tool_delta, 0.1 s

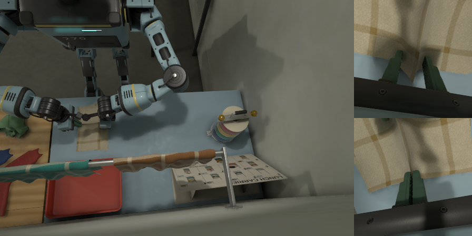R -365 1052 358, 24 97 3, 12 0 -99, 2. L -253 1075 373, -24 97 -3, -13 0 99, 36. Base. Camera 1106, 9 93 36, 99 -10 0

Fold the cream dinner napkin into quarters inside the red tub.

R500500500500500500498 L500500500500500500488 B500500500
